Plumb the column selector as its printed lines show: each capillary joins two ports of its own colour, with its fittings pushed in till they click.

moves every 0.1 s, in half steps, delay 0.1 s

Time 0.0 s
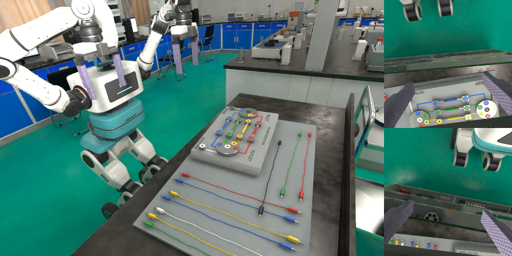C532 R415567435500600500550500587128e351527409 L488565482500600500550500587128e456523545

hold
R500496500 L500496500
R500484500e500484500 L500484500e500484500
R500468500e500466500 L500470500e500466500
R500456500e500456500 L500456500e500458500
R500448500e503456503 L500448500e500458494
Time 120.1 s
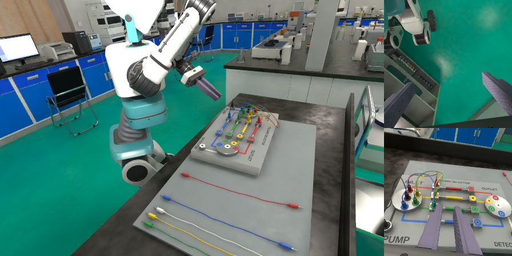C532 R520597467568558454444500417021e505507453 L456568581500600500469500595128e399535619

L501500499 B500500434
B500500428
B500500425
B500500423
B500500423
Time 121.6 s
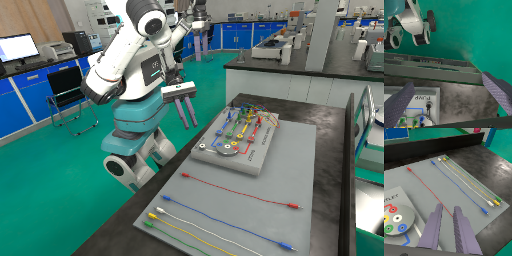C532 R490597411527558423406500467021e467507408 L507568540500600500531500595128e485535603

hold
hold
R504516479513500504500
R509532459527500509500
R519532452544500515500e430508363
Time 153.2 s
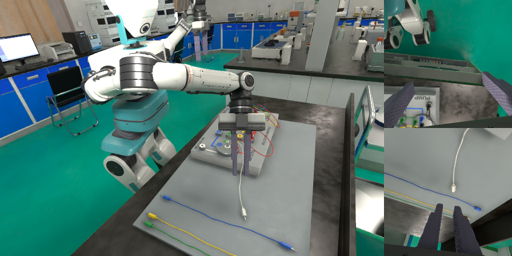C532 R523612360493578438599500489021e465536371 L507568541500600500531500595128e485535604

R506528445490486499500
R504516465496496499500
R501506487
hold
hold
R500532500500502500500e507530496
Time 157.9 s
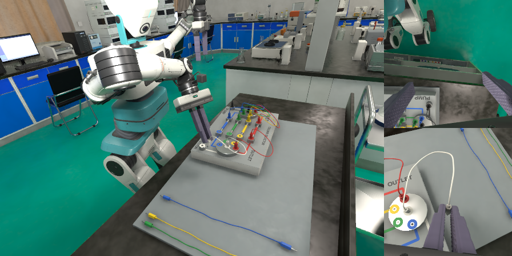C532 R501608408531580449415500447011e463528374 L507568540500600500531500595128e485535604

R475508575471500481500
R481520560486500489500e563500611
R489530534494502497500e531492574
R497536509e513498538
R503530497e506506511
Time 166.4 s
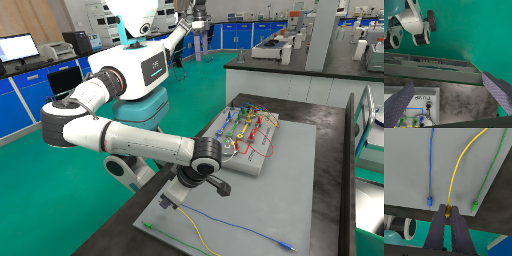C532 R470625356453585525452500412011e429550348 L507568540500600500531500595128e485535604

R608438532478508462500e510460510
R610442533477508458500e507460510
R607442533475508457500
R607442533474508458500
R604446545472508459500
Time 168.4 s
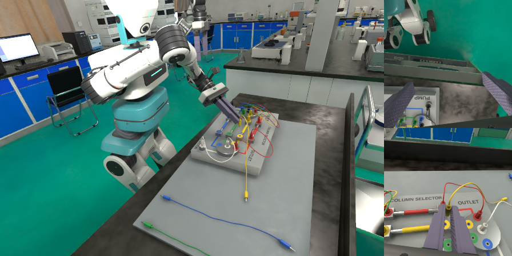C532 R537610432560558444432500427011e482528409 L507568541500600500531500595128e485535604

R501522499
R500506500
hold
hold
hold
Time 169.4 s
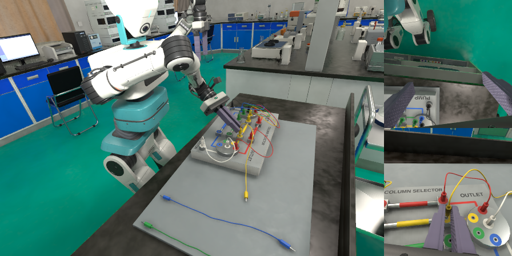C532 R537618432559558444431500427011e485534410 L507568540500600500531500595128e485535604

R499510499
R499512499501500501500
R499518499
R499522499501500504500
R497524497
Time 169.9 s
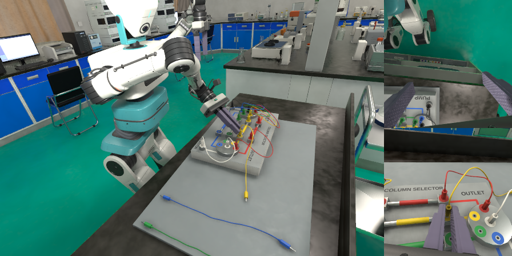C532 R537620432560557444432501427011e485535411 L506568541500600500531500595128e485535604

R496528499504500507500
R494532497504500510500
hold
hold
hold
R499514499503500506500
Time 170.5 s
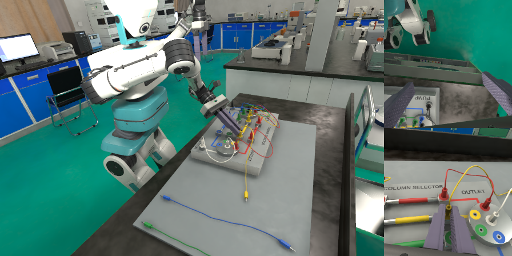C532 R537621432560557444432500427011e486536411 L506568541500600500531500595128e485535604

R499504499501500501510e497492503
R500500500
hold
hold
hold
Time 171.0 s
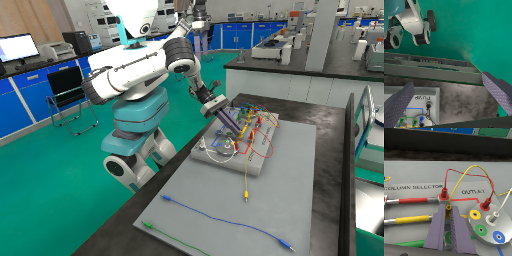C532 R537621432560558444432500427019e485535412 L507568540500600500531500595128e485535604

hold
hold
hold
R486480512
R472454523
R469424523503494503500
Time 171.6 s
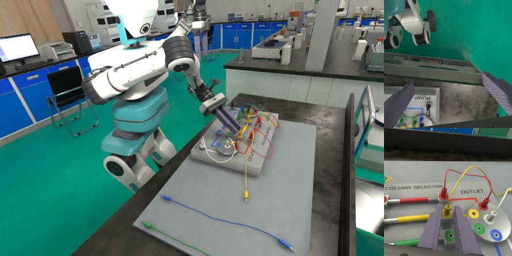C532 R535618433560558445432500427021e485534412 L507568540500600500531500595128e485535604

R475406512506486508500
R484414485513470521500
R491434461520456531500
R496458443519448535500
R497476439518446536500e394514359
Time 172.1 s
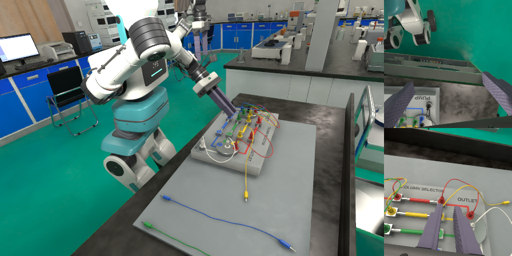C532 R530597430559574468453499412021e470520390 L506568540500600500531500595128e485535604

R500488439513446538500
R502492438509446539500
R502498435504444542500
R502500432499440544500
R497506431494438544500
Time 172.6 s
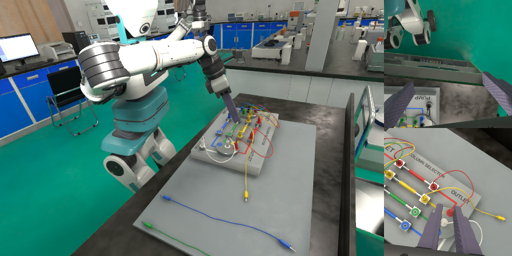C532 R530595413534594501503500400021e450527364 L506568540500600500531500595128e485535604

R497508431488438544500
R499512432482438544500
R500518434480438541500
R500524434474440539500
R500526434468440533500
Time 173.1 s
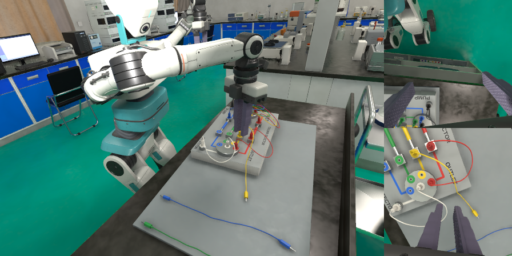C532 R530598394493600497557501418021e462533370 L507568540500600500531500595128e485535604

R500530436465438530500
R499536438461438529500
R500544436459442522500
R502552435462446516500
R502554438470460510500e503514497
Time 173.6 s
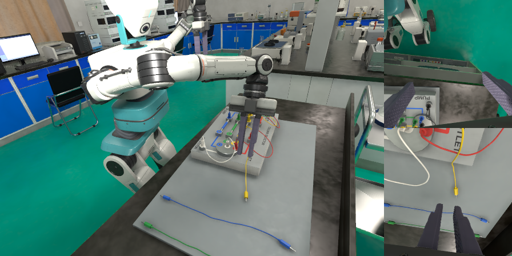C532 R530608377481588456592500461021e473536380 L507568541500600500531500595128e485535604

R502550446485480505500e497512492
R501534462494492500500
R500516483
R499502496
hold
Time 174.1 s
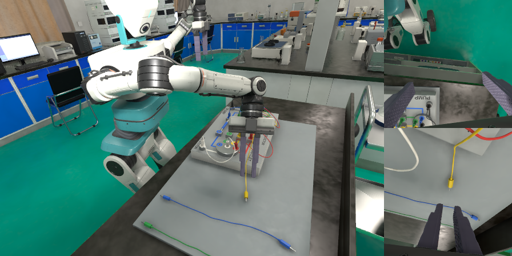C532 R530617367486582444597500475021e473540379 L506568540500600500531500595128e485535604

hold
hold
R500534500500498500500
R500566500
R500570500501496501500
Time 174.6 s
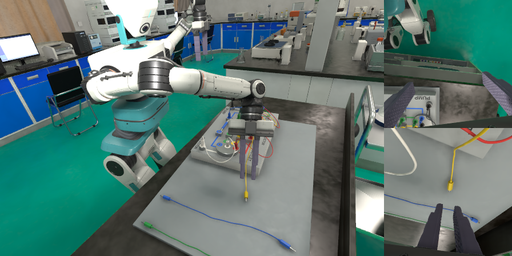C532 R530622367486582444597500475021e473541378 L506568541500600500531500595128e485535604

R501554501
R500540500
R500532500
R500524500
R500518500
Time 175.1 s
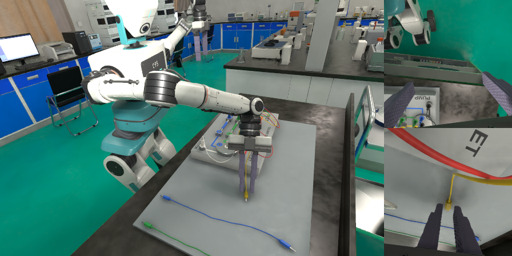C532 R530635367486582445597500477021e475548379 L507568540500600500531500595128e485535604

R500514500
R500512500
hold
hold
R500504500500500500479
hold
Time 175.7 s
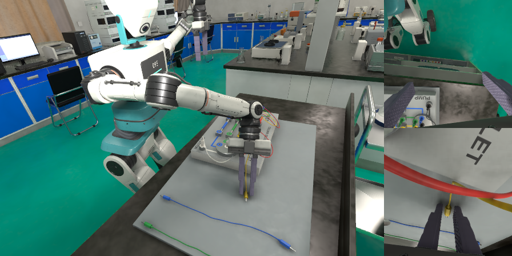C532 R530637367487582444597500477021e475550379 L506568541500600500531500595128e485535604

hold
hold
hold
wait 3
R499474501
R499442507503502500500
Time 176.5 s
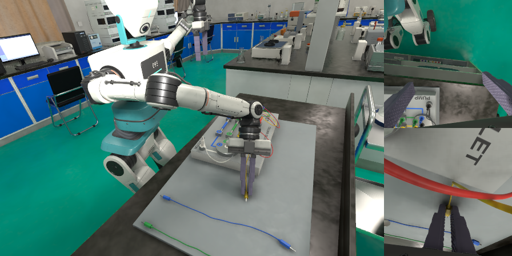C532 R530637367487582444597500477011e475550379 L506568541500600500531500595128e485535604

R499416518514518494500
R498410531527538490500
R498416534537552485500
R496430533539560479500
R498438534536562474500
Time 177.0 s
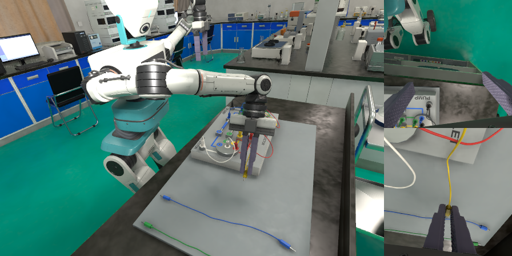C532 R529615373482593468586499449011e469540374 L507568541500600500531500595128e485535604

R499442538535562470500
R498446545532562464500e431478448
R497452552526562461500e421480446
R497462558523562459500e420486451
R498470562519562457500
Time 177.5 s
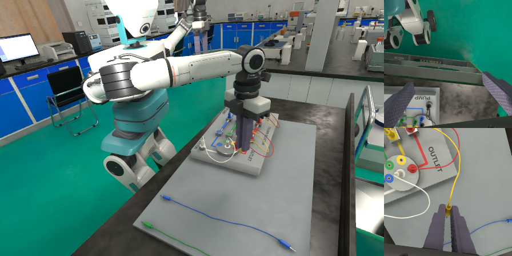C532 R529601384503600500547499412011e455536363 L507568540500600500531500595128e485535604

R497478567512562456500
R497486569506562453500
R497496567501560456500
R495500562498556459500
R495504562492554462500e559476540
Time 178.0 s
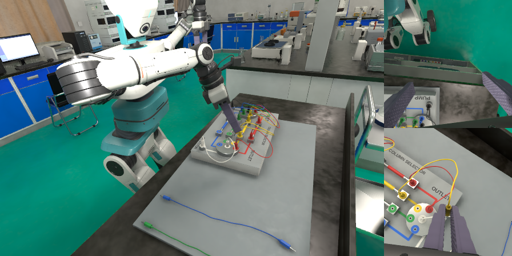C532 R528596401544589495491498400011e441532357 L506568540500600500531500595128e485535604

R498506562489554462500
R501516559485554463500
R501534554481554465500
R502550544482548469500
R506562523487532479500
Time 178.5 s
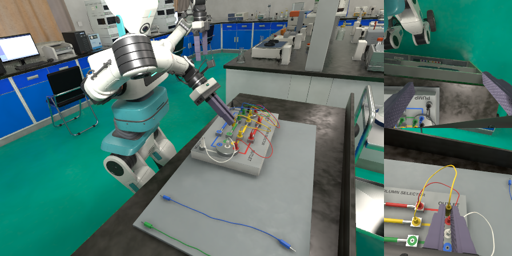C532 R527600418561567457444498417011e467527379 L506568540500600500531500595128e485535604

R506564503494516489500
R504556493e522534521
R503540494e509518505
R501518499
R500504500
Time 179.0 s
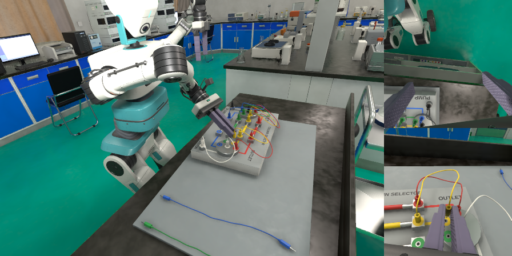C532 R529615420560557444431500427011e481537394 L507568540500600500531500595128e485535604

hold
R500500500
hold
hold
R500508500
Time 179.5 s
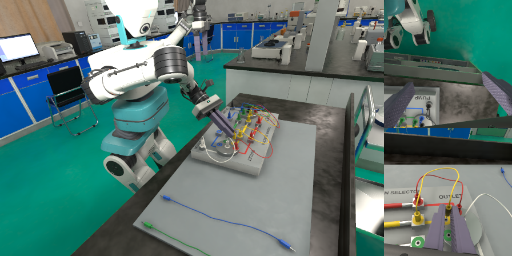C532 R529616420560558444432500427011e481537394 L507568540500600500531500595128e485535604

R500514500
R500514500
R500510500
R500508500
R500508500
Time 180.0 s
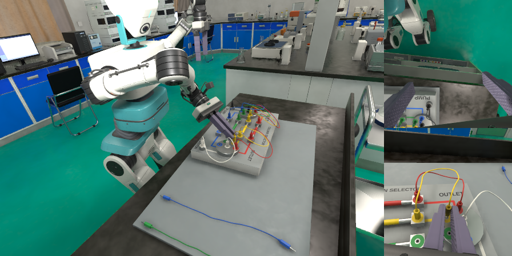C532 R529618420560558444432500427011e481539394 L507568540500600500531500595128e485535604

R500512500
R499518499500500503500
R499522499501500504500
R497524500503500506500
R496528499504500507500
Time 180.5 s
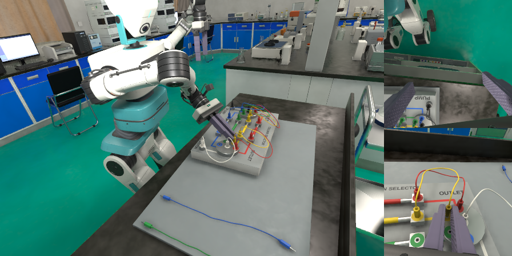C532 R529620420560557444431500427011e482540395 L506568541500600500531500595128e485535604

R494532497504500510500
R494532497
hold
hold
R497512500501500504500
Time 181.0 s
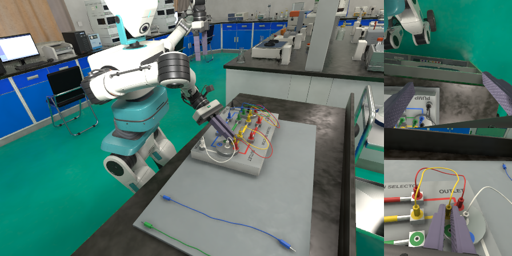C532 R529621420559557444431500427011e482541395 L506568541500600500531500595128e485535604

R500502500501500501510
R500500500501500501500
hold
hold
hold
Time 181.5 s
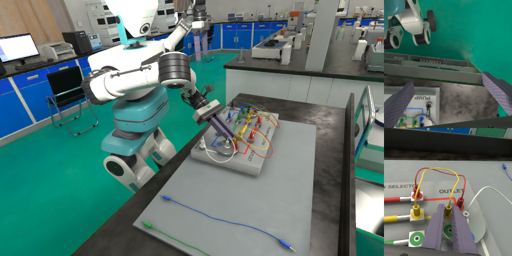C532 R529621420559557444431500427021e482541395 L506568540500600500531500595128e485535604

R500498500
hold
hold
hold
R485480513
R471454525e496468510
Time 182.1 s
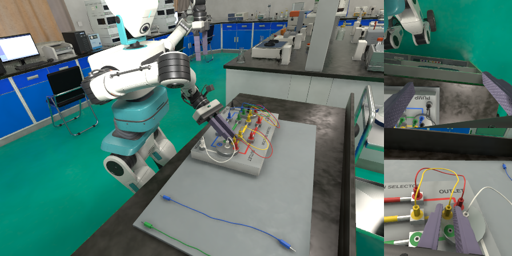C532 R529621420559558444431500427021e482541395 L507568540500600500531500595128e485535604

R465426522501498501500e483446503
R463408509504498504500e463416492
R454410481512498514500e433414446
R443424453520496525500e402450386
R435454429530494535500e376496350
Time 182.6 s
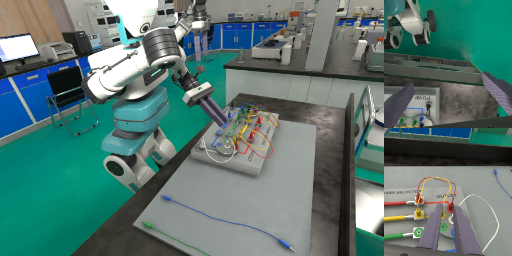C532 R519601422557563447433500426021e474525391 L507568541500600500531500595128e485535604

R431482416535492539500
R426500412535490542500
R428508414533490543500
R454508444523494528500
R483506481
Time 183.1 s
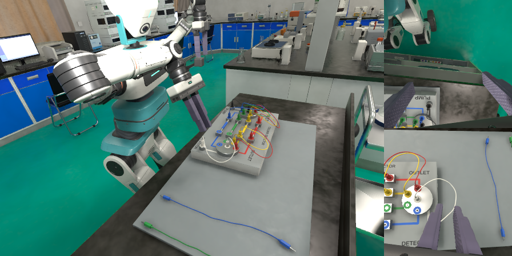C532 R500596401532591475439500421021e436533355 L506568540500600500531500595128e485535604

R499502499
hold
hold
hold
R501500499
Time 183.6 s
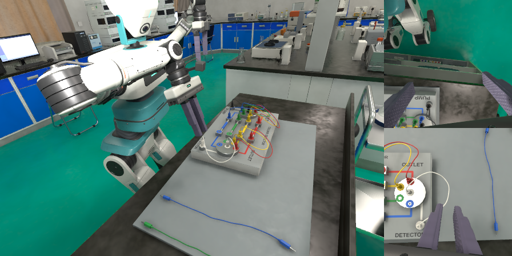C532 R498596398529594479440501420021e433535353 L506568540500600500531500595128e485535604

R501500499499500501500
hold
hold
R477512469503500503500
R451524439507498510500
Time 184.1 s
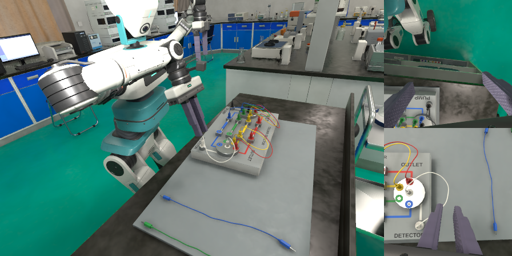C532 R496597396527594479440500420021e430536352 L507568541500600500531500595128e485535604

R433532419519496527500
R425534411529492542500
R423538407535490550500e442538491
R423538407536490554500
R423536407534490555500
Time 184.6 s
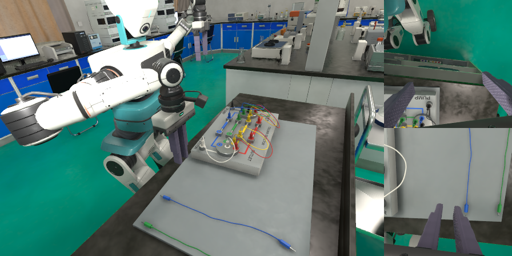C532 R479606374496600503445500417021e412548347 L506568540500600500531500595128e485535604

R423538407531488555500
R423536409528488552500
R429532415523490545500e541506501
R442526428513494529500e520498502
R457520444
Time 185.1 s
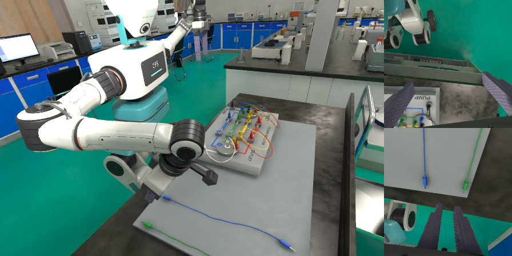C532 R459615350452583528452502412021e417552347 L507568540500600500531500595128e485535604

R475510468499498504500
hold
hold
hold
hold
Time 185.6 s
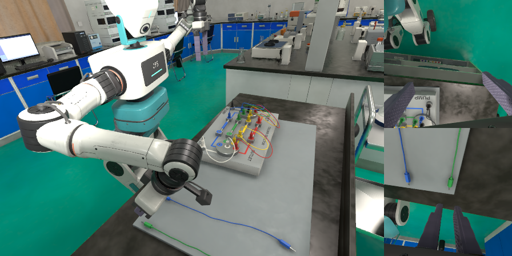C532 R454617344449582528453500412021e417552347 L507568540500600500531500595128e485535604

hold
R501534499
R503564500499502499500
R500572500
R500562500
R501550501
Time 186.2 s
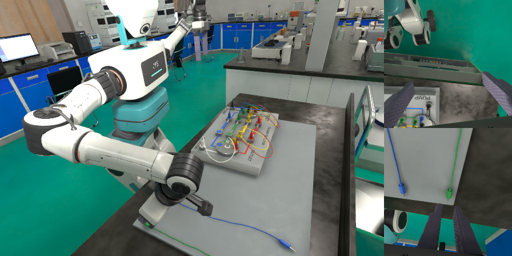C532 R454628344450582527452500412021e418554347 L507568540500600500531500595128e485535604

R501538501
R500526500
R501516499
R501508499500502500500
R500504500
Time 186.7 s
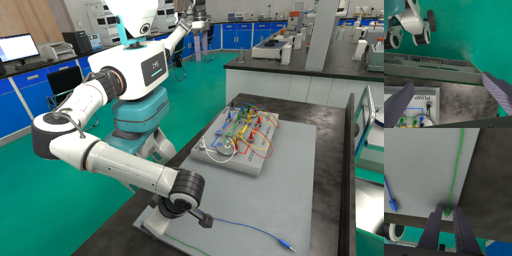C532 R454637344450582527452500412021e421557347 L506568540500600500531500595128e485535604

hold
R500504500500500500479
hold
hold
hold
